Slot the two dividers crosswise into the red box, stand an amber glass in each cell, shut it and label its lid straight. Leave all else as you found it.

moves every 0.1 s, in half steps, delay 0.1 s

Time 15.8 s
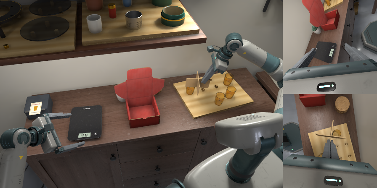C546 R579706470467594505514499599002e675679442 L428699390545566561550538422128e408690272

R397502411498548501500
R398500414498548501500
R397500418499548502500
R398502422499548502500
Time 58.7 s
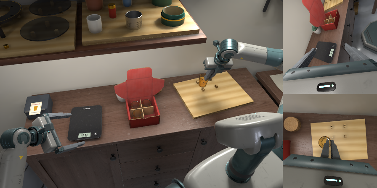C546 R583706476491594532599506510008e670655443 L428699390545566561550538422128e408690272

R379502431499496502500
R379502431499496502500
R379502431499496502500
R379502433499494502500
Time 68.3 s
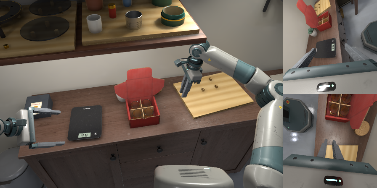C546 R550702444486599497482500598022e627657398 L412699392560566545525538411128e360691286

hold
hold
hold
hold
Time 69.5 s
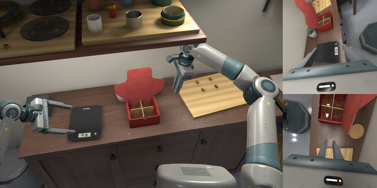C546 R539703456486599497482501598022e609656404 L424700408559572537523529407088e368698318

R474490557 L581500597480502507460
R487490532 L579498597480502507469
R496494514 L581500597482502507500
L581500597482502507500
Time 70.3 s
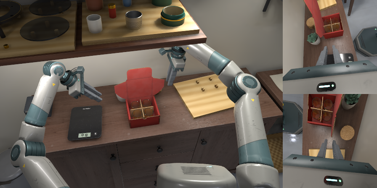C546 R534702466486599497482500598022e599655405 L449700440555582517518508402022e394690358

L552500564488500504500
L533498539494500504500
L515498518
L502500504
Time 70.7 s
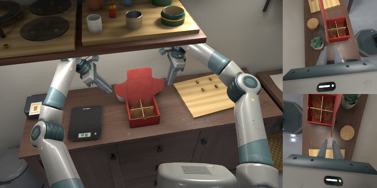C546 R535702466486599497482500598022e599655405 L459701452553585509517500401022e409682371

hold
hold
hold
hold
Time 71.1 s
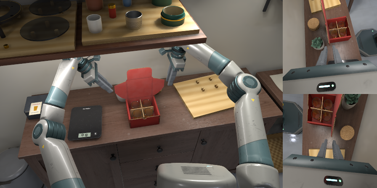C546 R535702466486599497482500598022e600655405 L459701453552585509517500401022e410681371

hold
R500498496 L502496496
hold
hold
R500498498
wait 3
R482498495 L518508499
R462498491 L534518501500498500500
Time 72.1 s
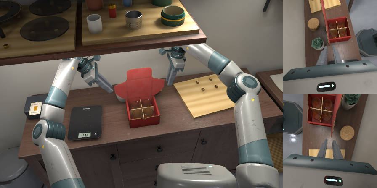C546 R534702466486599497482500598022e599655406 L459701452552585509517500401022e410681371

R442498488 L546526504
R434498486 L546524504
R436496486 L534516503
R444496488
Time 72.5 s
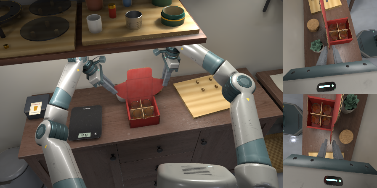C546 R526702465486599497482500598022e593655406 L466705453552585509518500402022e412684372

R464496491
hold
R496498496
R500498496500498500496 L502498498500500500496
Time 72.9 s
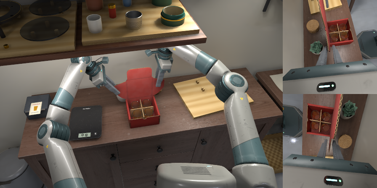C546 R519702463486599497482500598022e587654406 L468706454552585510518500402022e412685373

hold
R500498498500500500496 L500498498500500500496
R502498498 L500498498500500500496
R502498498502500500496 L502498498500500500496
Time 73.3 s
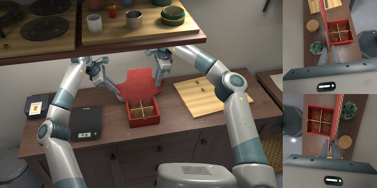C546 R518702463486599497482500598014e587654406 L468706454552585509518500402014e413685373

L502496498500500500496
R502498498500500500497 L502496498500500500497
L502498498500500500497
R500500496500500500497
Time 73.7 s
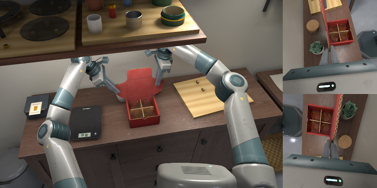C546 R519702463486599498482500598004e587654406 L468706454552585509518500402009e413685373

R500500496 L502498496500500500497
hold
hold
hold
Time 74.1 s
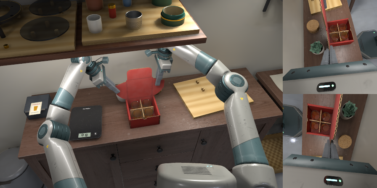C546 R519702463486599498482500598002e587654406 L468706454552585510518500402002e412685373

R502500496500508500505 L502498494500492500500
R502498494500518500500 L504498490500482500505
R502498490500530500500 L506498486500470500500
R502498488500538500500 L505498482500462500500
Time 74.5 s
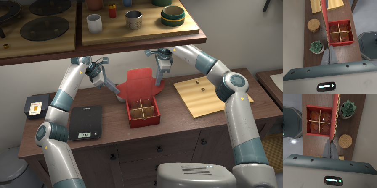C546 R519702463486599499490500600002e589654406 L468706453551585514527500404003e409687371

R502498486500544500500 L507498480500458500500
R500498486500544500500 L509498480500456500500
R500498488498546500500 L511498482500456498500
R500498488498546500500 L511496482498456498500
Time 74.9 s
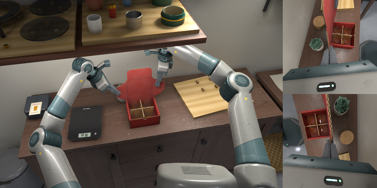C546 R519702461486599502513499599002e592654406 L469706450546585526548501412003e405690367

R500498488498546500500 L513496484498456498500
R498498488500544500500 L513496484500456500500e496514494
R498498488500544500500 L516498485500456500500
R496498488500544500500 L516498485500456500500
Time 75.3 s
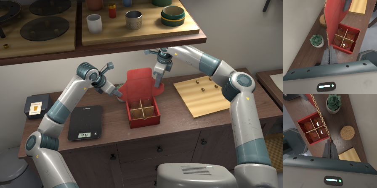C546 R518702459487599506541500591002e594653406 L471706447537585538572500430003e401692364

R496498488500546500500 L518498487500456500500
R496498488500546500500 L518496487500456500500
R496498488500544500500 L518496487500458500500
R494498490498544500500e486488498 L518496489498458500500
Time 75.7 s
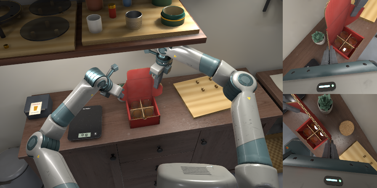C546 R517702458489599509564500577002e595652405 L474706445526585547587500451003e403692365

R494498490498544500500 L520496491498456500500
R492498490500544500500 L520498491500456500500
R492498490500544500500 L520498493500456500500
R492498490500544500500 L520498493500456500500e533480525
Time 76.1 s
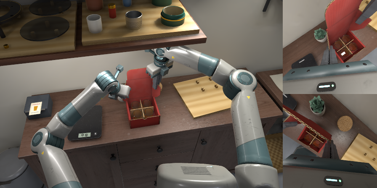C546 R516702457492599512582500558002e593649405 L476706444513585552597500476003e407691369

R492498492500544500500 L522496495500456500500e531464525
R490498492500544500500 L522498495500456500500e527450523
R492500490504544502500 L522498495504458500500e527454521
R492500486510542504500 L520502493510460502500e527458519
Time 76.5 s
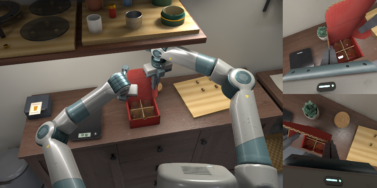C546 R515702456495599514594500534002e591648405 L480706444499584554600500502003e412684373

R495504480520534505500 L518506487520468501500e514468510
R497506476528524507500 L515512481528476503500e498472500
R501510470536514509500 L511516478536488505500e484480491
R503514468540506509500e534502495 L507520476540496507500e482502489
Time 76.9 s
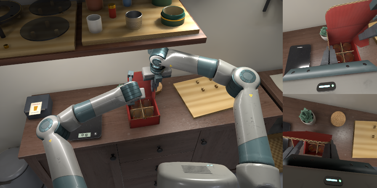C546 R514703453495596527598500518002e595646404 L482707442488577563598500518003e413680374

R505516468542502509500 L505522478542500509500e482520489
R505518470542500507500 L505524478542500509500e490524492
R505520470540498507500 L505526480542500509500e490514494
R505522472540498507500 L505524480540500509500e500502500
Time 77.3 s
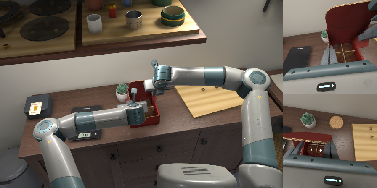C546 R515706448491584553599500517002e605646402 L483712438484555582598499519003e410682372

R503520474534498507500 L505522482536502507500e504492502
R501516480528500507514 L504518486528502507500e504490504
R502510488516500503500 L504510492518502503500e506488504
R502506494508500502500
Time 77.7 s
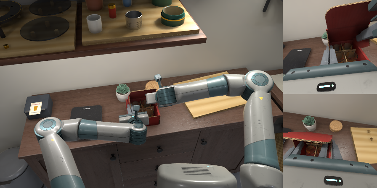C546 R515709445487573567598501517016e608648402 L483715436483540590598499519003e411681372

hold
hold
R500498498
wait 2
R503474478
R509452458500498500500
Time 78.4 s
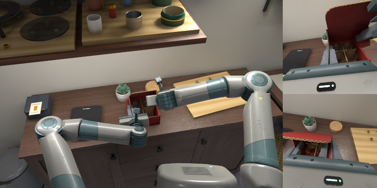C546 R515710444487572568598501517016e608649403 L483716436483538591598499519003e411680372

R516436449500490500500
R525438455500478498500
R531448471500466498500
R534462487500460498500e597496465
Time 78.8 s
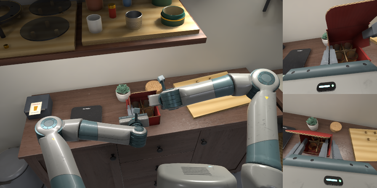C546 R518700437482572567597500525016e616644399 L483716436483538591598499518003e411680372

R534472497498456500500
R532476499498454500505
R526474503500452500500
R520474505500452500509
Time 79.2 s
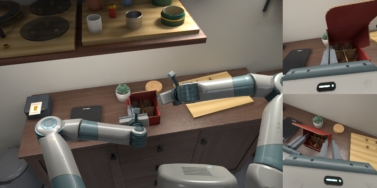C546 R524695436466573560587500549021e633646392 L483716436483538591598499519003e411680372

R506474514500452498500
R495474520500454498505
R487474524500454498500e516510493
R483472527500454500505e506510500
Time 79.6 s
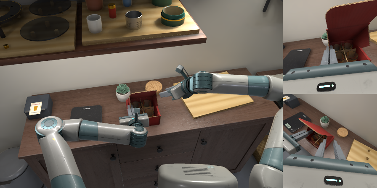C546 R525691439452573548570500571032e640648389 L484716436483538591598499519003e411680372

R483472527500454500500
R483472527500452500505
R483472527500452500500
R483472527502452500500
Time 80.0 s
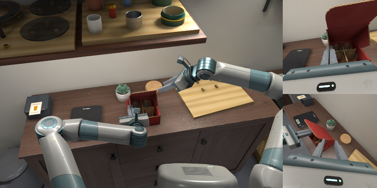C546 R522687444441574533548500588042e639651390 L484716436483538591598499519003e411680372

R483472525502454500500
R481474521502454500508
R466480509500452500500
R452488496500452500500
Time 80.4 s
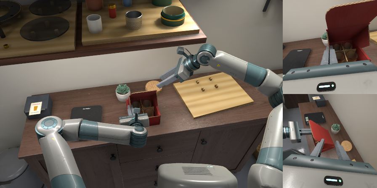C546 R520683448435574518526500597050e635653393 L484716436483538591598499519003e411680372

R431498476500452500500
R419504465502454500500
R417506461502460500500e413508533
R429508462500466498500e421506527
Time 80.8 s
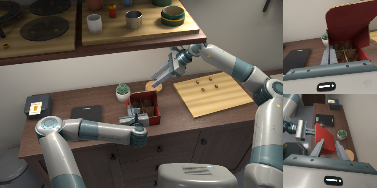C546 R508683445433574496495500600050e618657401 L484716436483538591598500519003e411680372

R457514461500478498500e458506513
R483522461
R501532462
R505540466 L500498498
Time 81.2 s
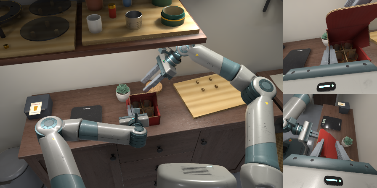C546 R501685440434575488482500598050e614657403 L484716436483538591598499518003e411680372

R503548474
R501552482502500500500
R500546492510500502500
R500540498518500503500
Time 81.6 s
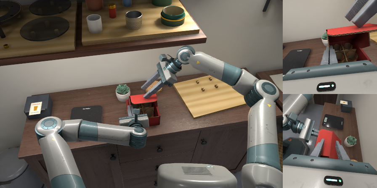C546 R501693436434574489482499598049e619662402 L484716436484537592598499518003e411680372

R498536506
R498536514502500500500
R497530518490500498500
R497522516486500496500
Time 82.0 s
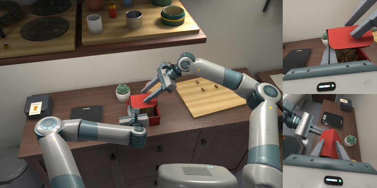C546 R501699437433574493482493598050e619665402 L484716436483538591598499518003e411680372

R498514510488500496500
hold
hold
hold
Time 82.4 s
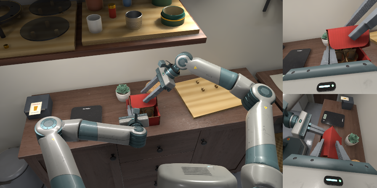C546 R501701439434574487482500598050e616666403 L483716436483538591598499518003e411680372

hold
hold
hold
L498498500
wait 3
L500498498500498500512
hold
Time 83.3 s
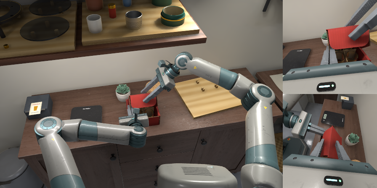C546 R501701439434574487482500598050e616666403 L483716436483538591598499518014e411680372

R500502500502500500497
R500502500502500500496
L502498496
L503498478e506484504
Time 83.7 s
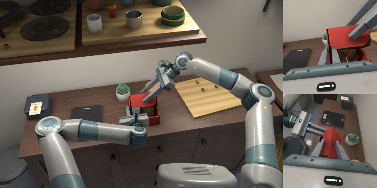C546 R501701439434574488482500598048e617666403 L483716436483538591598499519014e411680372

L509500456e512466510
Re494502502 L512500430e522450513
L511500420500500500496e533440517
R500500498498502500503 L494504434e518442507
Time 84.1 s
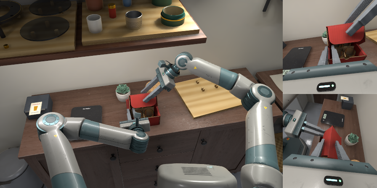C546 R501701439434574488482499598047e617666403 L485716427483537591598499518011e414673374

R500502496500502500500 L477510463500500502497e496444496
R502506492506502500500 L474516495e492454492
R504510486514502502497 L482518515498500500497e498460494
R505516480522500503500 L493518516e502476498
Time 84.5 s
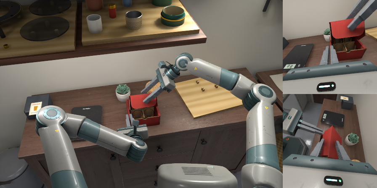C546 R501702438433574491483496598049e619666403 L482718424483537591598500518000e415664374

R507522476528500505500 L498516508e502492500
R507528474534500505500
R505528476534500505500
R505526480530500505500
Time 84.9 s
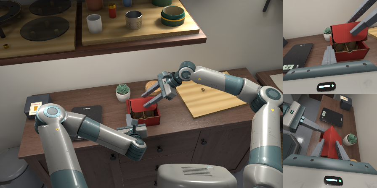C546 R501706435432573503483480597048e624667400 L482720425483537591598499518000e415663374

R503520484522500505500
R502512488514500504500
hold
hold
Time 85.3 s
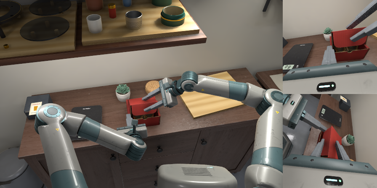C546 R502709433429570513484467593049e630669398 L482720425483537591598499518000e415663374

hold
hold
R502508494508500500500
R504514488516500501500
R504520486520500501500
